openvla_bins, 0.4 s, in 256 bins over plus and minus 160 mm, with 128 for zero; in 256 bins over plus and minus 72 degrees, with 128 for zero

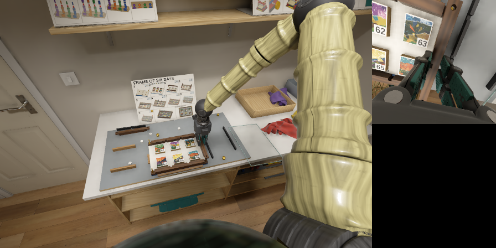R 85 93 919, 0 72 69, 97 -16 17, 19. Base. Head -24 44. Camera 1652, 0 -72 -70

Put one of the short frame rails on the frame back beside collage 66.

128 132 132 128 128 128 0 128 128 128 128 128
